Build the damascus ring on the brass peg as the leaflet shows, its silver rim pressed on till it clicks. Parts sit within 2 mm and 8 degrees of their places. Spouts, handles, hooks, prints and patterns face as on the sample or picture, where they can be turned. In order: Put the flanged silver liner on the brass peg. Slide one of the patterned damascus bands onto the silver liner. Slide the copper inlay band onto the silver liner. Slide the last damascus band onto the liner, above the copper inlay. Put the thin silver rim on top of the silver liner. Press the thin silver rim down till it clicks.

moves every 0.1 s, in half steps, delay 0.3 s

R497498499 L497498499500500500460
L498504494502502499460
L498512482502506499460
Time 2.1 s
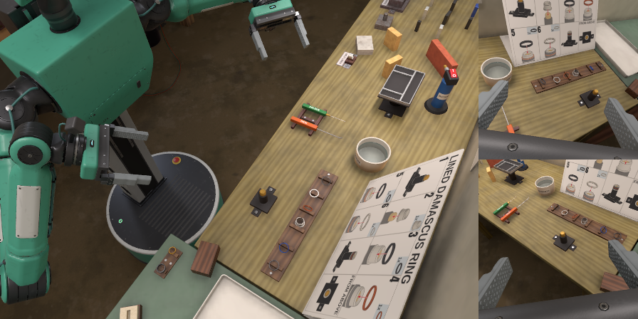C555 R436657363583553518521499402110e353702313 L517659442531548418408492461110e488681565

L498524465504510499462
L499536450506514498500
R498500501 L502544436506516498500
L501550427506516498500
L501554420506516498500
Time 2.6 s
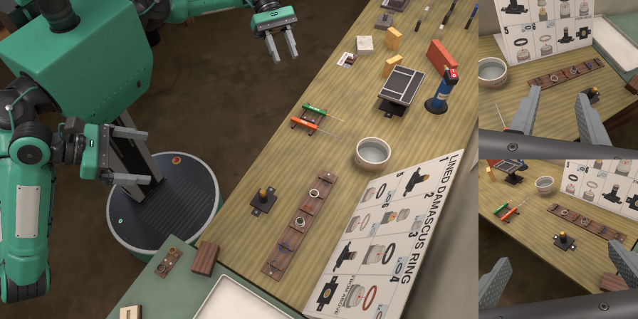C555 R436657363583553518521499402110e353702313 L517664435525551418406494467040e492686558

L500554418506516498500
L501554420506516498500
L501554420506516498500
L500554418506516498500
L501554417506516498500
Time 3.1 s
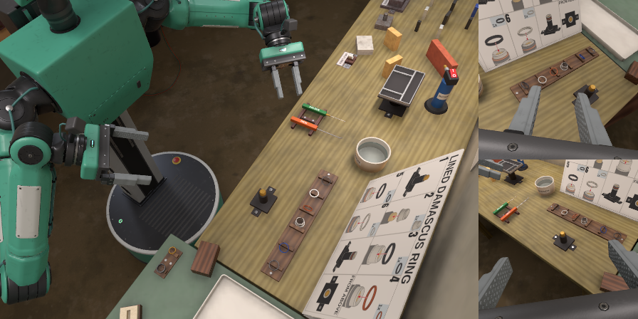C555 R436657363583553518521499402110e353702313 L518679414513555418402496481040e499697537

L503554418506516498500
L502552421506516498500
L501554420506516498500
L502554421505516497500
L502556421505516497500
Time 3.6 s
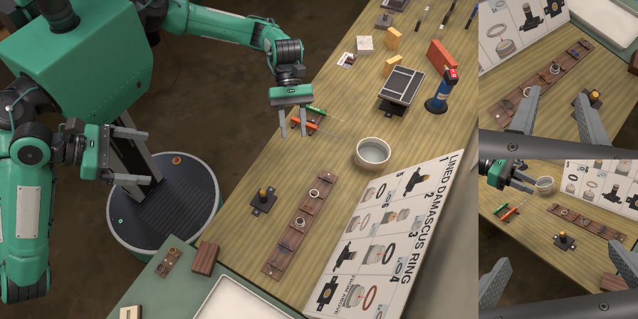C555 R436657363583553518521499402110e353702313 L519694392502560420400498497040e501704517

L502556421506514498500
L503556423506514498500
L501558424506516498500
L502558428506516498500
L502558438508516497500
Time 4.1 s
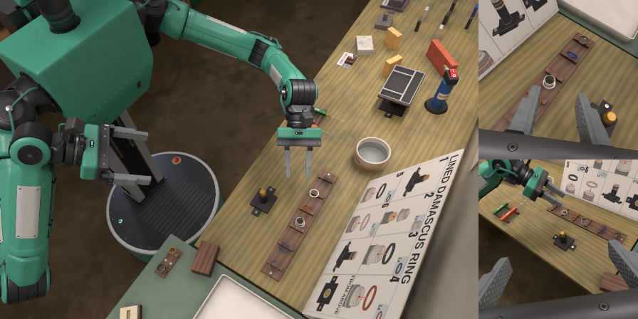C555 R436657363583553518521499402110e353702313 L520710370491565424401499511040e501706496

L500548454505514497500
L500540468505512497500
L500528483503510498500
L500518493503508501500
L500512500
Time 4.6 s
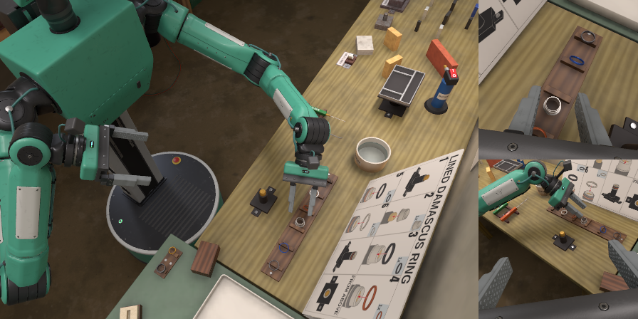C555 R436657363583553518521499402110e353702313 L520725355482569430403500525040e498705479

hold
hold
hold
hold
hold
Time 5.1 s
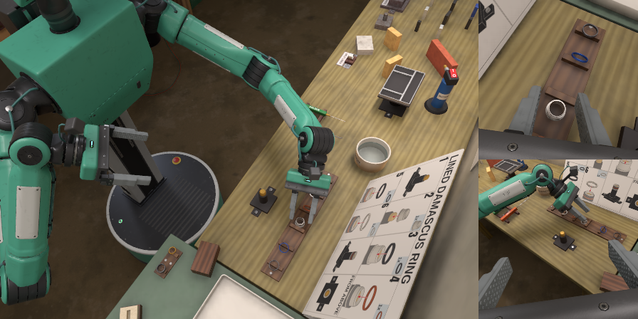C555 R436657363583553518521499402110e353702313 L520728354479570432404500529040e497705476

hold
L498496504
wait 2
L499500503
L498508504
L496516505501500497500
L497522502
L498522501
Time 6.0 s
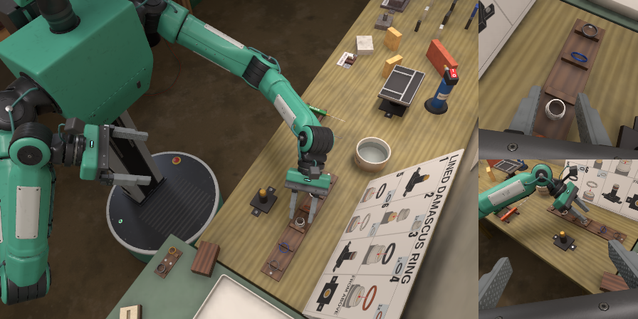C555 R436657363583553518521499402110e353702313 L520728354479570432404500529040e497705477

L499518503
L499510503
hold
hold
L498498501500500500478
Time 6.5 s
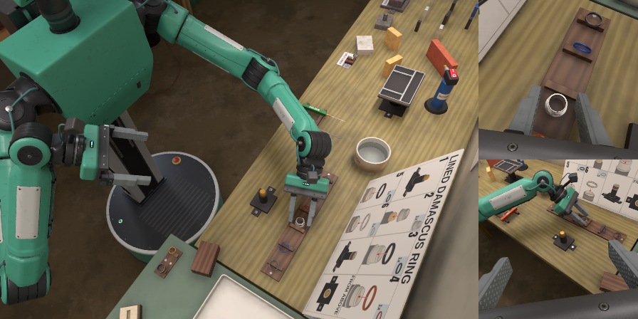C555 R436657363583553518521499402110e353702313 L520733354480571432404501529040e496707477

hold
hold
hold
hold
L499498503500500500494
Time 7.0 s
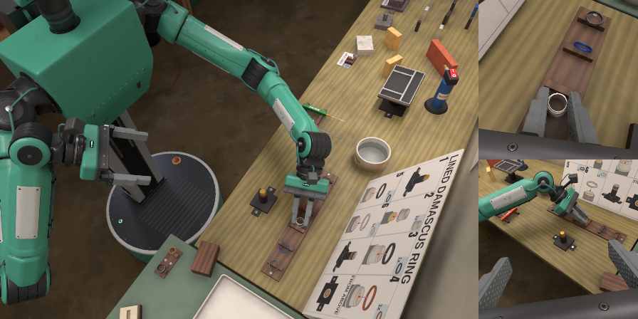C555 R436657363583553518521499402110e353702313 L520734354480571432404501529022e496707477

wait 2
L499484503500498500500
L498470504500494500500
L490456510500488500500
L479448519500482500500e506502523
L464446532499480498500
L449450542500480500500
L441460548500480500500
L440468551500482500500
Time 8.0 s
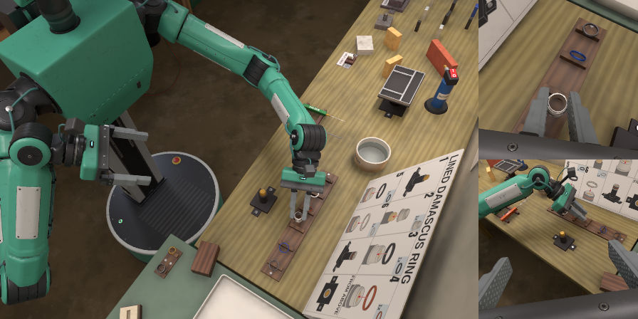C555 R436657363583553518522499402110e353702313 L517724357487571431402501519022e498707483

L441480548498482501500
L447488543500480500500
L457500536501480502500
L468506527501484502500
L481512515500488500500
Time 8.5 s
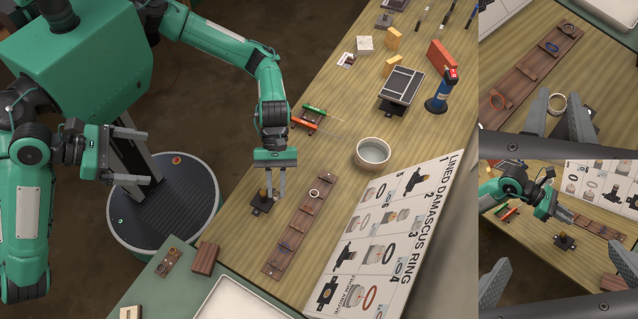C555 R436657363583553518522499402110e353702313 L502716369500570429400501501022e498710495

L493510507
L498506504500496500500
hold
hold
L498498501
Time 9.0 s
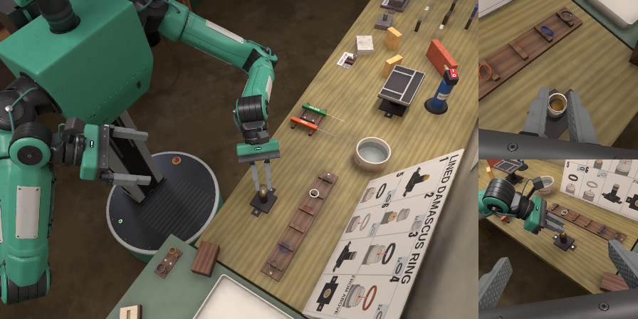C555 R436657363583553518521499402110e353702313 L497718373508571430401501489022e496713498

hold
L496504501
L493508500
L496510501
L498510501
L499512503
L499512503
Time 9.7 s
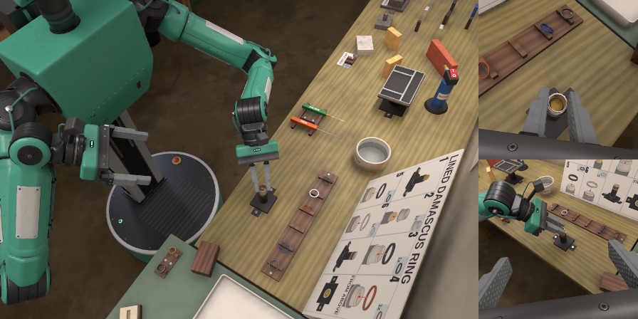C555 R436657363583553518521499402110e353702313 L496720373509571430401501488022e496714498

L499508503
L498504501
L498502501
hold
hold
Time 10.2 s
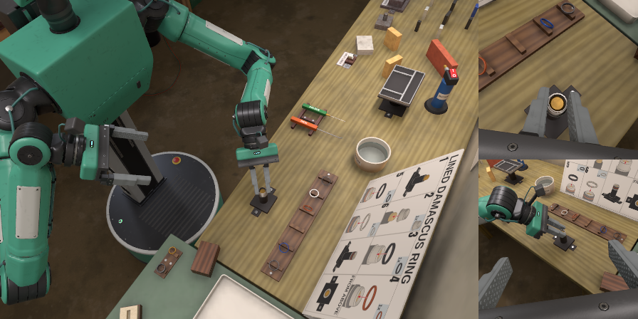C555 R436657363583553518521499402110e353702313 L496723373509571430401501488022e495715499

L499500503500500500519
hold
hold
hold
hold
hold
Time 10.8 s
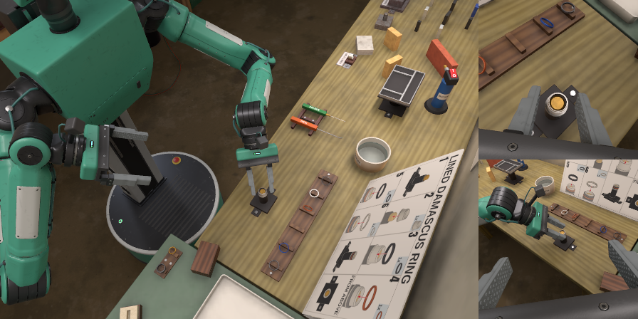C555 R436657363583553518521499402110e353702313 L496723373509571430401501488041e495716499

L498484501504504499500
L501472502508508497500
L523470506515514494500
L548478511523520494500
L573486515524524493500
L583500519524526493500
L590510521526526492500
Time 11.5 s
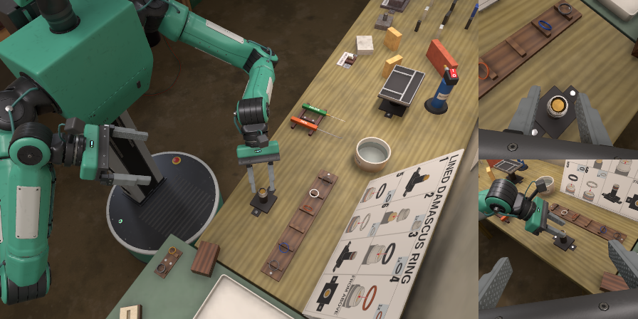C555 R436657363583553518521499402110e353702313 L499718374506576436400504496041e500708495

L588514520526526492500
L586520519526524492500
L585524522526524492500
L575528521526524492500
L562530520526524492500
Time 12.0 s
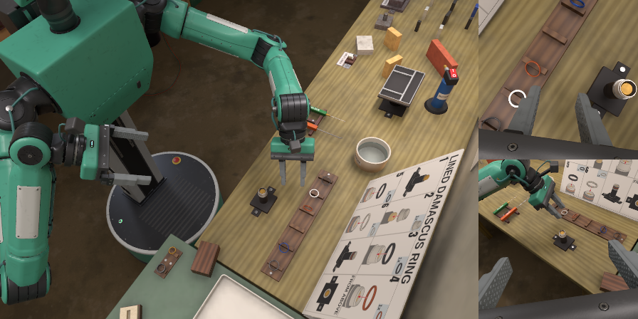C555 R436657363583553518521499402110e353702313 L522720378498589455403508521041e506695490

L546532517524524493500
L532528515522520493500
L517522510515514494500
L507514507509510496500
hold
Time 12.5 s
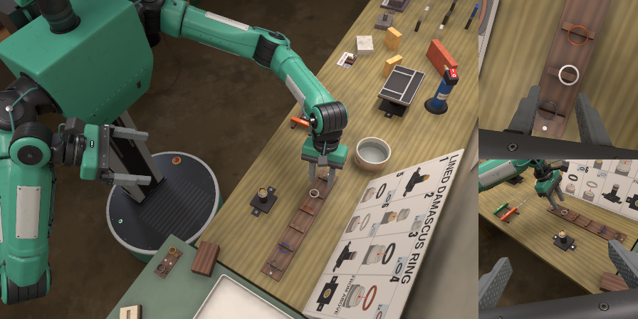C555 R436657363583553518521499402110e353702313 L539729383496597477410506544041e507687480

L499500503502500499500
hold
hold
L498508508503506508500
L499516513503512515500
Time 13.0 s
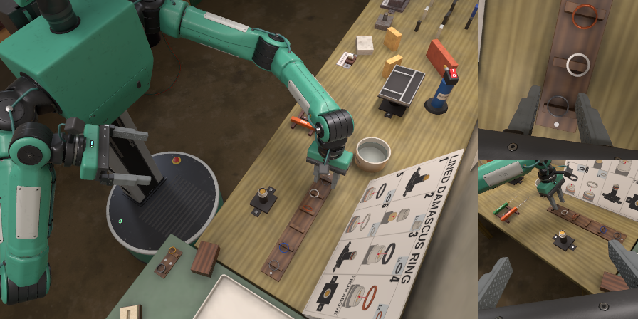C555 R436657363583553518521499402110e353702313 L541732384497599484413505549041e506686478

L501516512503510512500
L501510509
L501502504500500500500
hold
hold
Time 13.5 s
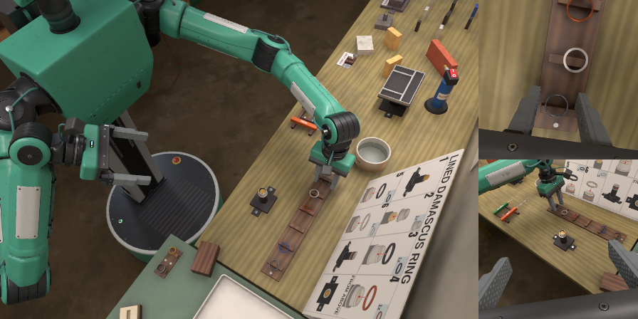C555 R436657363583553518521499402110e353702313 L541735385488598487416498554041e506687476

L499498503500500500482
hold
hold
L498498501500500500494
hold
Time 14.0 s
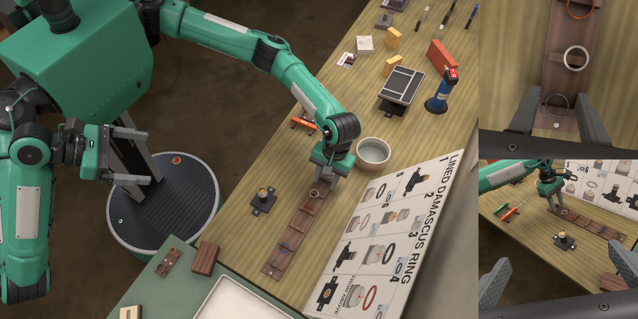C555 R436657363583553518521499402110e353702313 L541735386489598487416498554026e506687477

hold
hold
L494484499497500502500
L490470492493500505500
L475460485487500506500e498506501
L456454482481500511500
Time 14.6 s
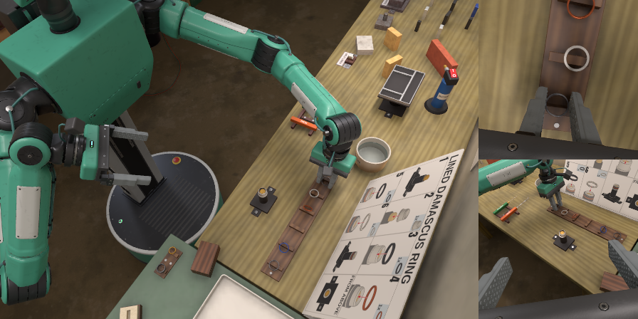C555 R436657363583553518521499402110e353702313 L541735386488598487416497554026e506687477

L436454481479500515500
L423456480479500515500
L414464481479500515500
L412468480479500515500
L410474481477500516500
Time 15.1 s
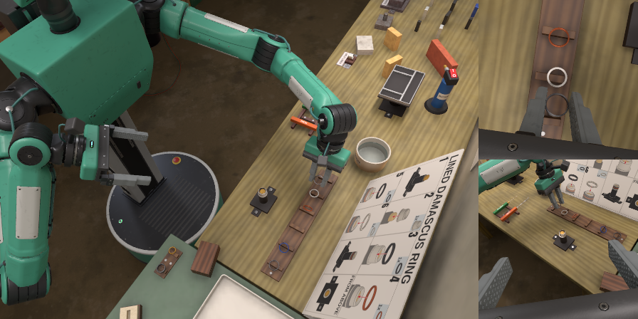C555 R436657363583553518521499402110e353702312 L530724381480594473416498555026e506690481

L411480483479500515500
L416486487479500515500
L424492489479500515500
L441498492479500515500
L455504494482500512500
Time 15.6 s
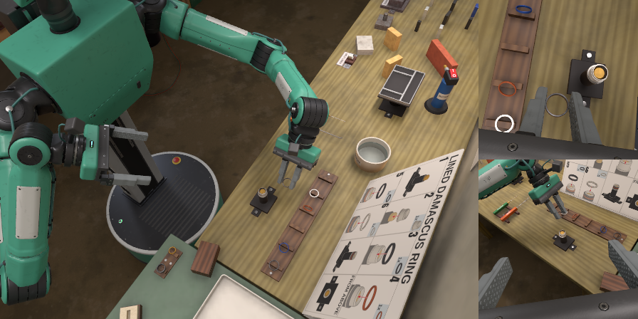C555 R436657363583553518522499402110e353702313 L507717375469584455416498555026e503700487

L474508498487500509500
L488510501492500506500
L494506502
hold
hold
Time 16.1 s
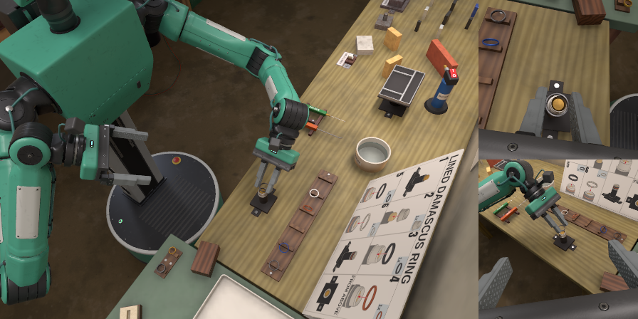C555 R436657363583553518521499402110e353702313 L496718373461572443416498554026e499708492

hold
L498502501
L496506501
L496508501
L498506501
L498506501
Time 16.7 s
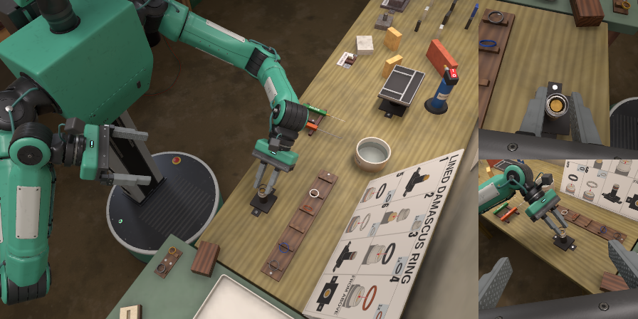C555 R436657363583553518521499402110e353702313 L495720373461571442416498555026e499709492

L498506501
L498504501
hold
hold
L499508503
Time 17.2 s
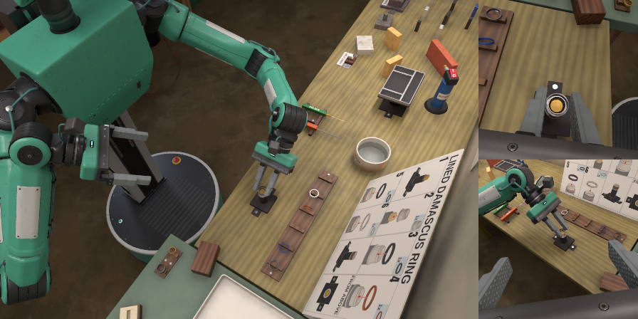C555 R436657363583553518521499402110e353702313 L495721373460571442416498555026e498710492

L499516503
L499518503500500500500
L499518503502500499514
hold
L498510501
hold
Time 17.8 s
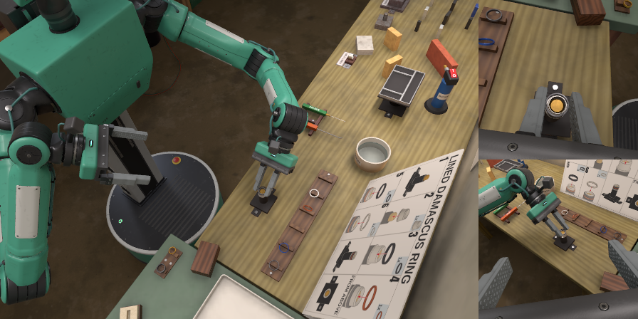C555 R436657363583553518521499402110e353702313 L495722373460570441416498555026e498710492

L497496502
hold
hold
hold
L499482503498500501500
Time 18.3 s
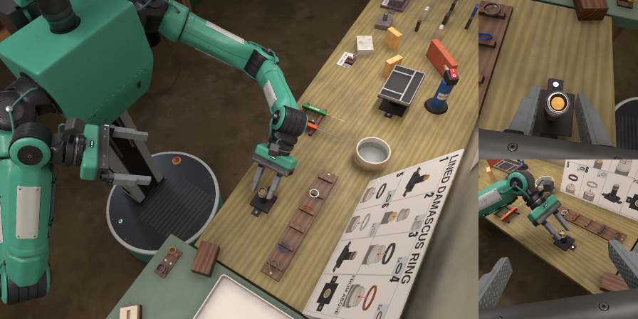C555 R436657363583553518521499402110e353702312 L494724373460571442416498555040e498711492

L501464502496500501500e502496492
L513448501494502502500
L529444500492502506500
L562462494490500507500
L589488488489500505500
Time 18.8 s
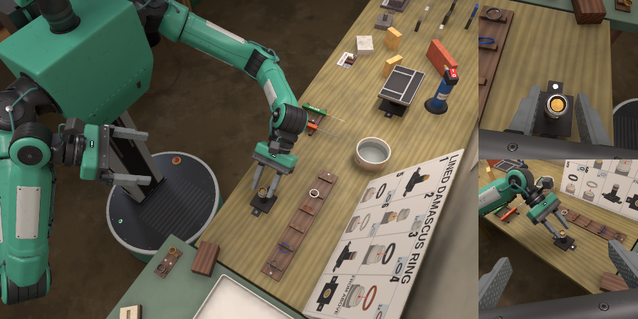C555 R436657363583553518521499402110e353702313 L495720373460570440416499555040e498709492

L598514487491500504500
L595530486491500504500
L579546485489500505500
L560552486489500505500
L538552489491500504500
